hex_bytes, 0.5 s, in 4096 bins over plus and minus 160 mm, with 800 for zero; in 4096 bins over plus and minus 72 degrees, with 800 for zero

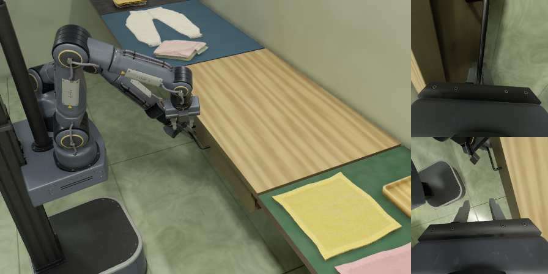R -105 763 1133, -6 93 36, 99 0 17, 45. L -92 989 1389, 58 77 25, -71 63 -30, 10. Base. Camera 1032, -2 59 81, 100 4 0

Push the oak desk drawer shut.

7FD8078038008008009808158157768248007FFBB1800800800
